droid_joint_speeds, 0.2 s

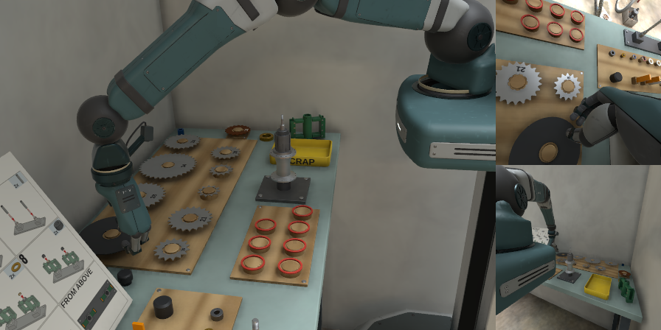R joints -30 65 60 55 -111, 626 288 47, 47 -38 -80, -62 50 -60, 14, tips 15 32 124, 24 61 126, 6 62 125. Torso joints 630. Base. Camera 225 951 533, 22 -87 -44, -97 -22 -5

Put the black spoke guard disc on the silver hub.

[0.02, 0.19, -0.15, -0.04, -0.02, 0.85, 0.000, 0.000, 0.000, 0.000, 0.000, 0.000, 0.000, 0.000, 0.000, 0.000, 0.000, 0.000, 0.00]
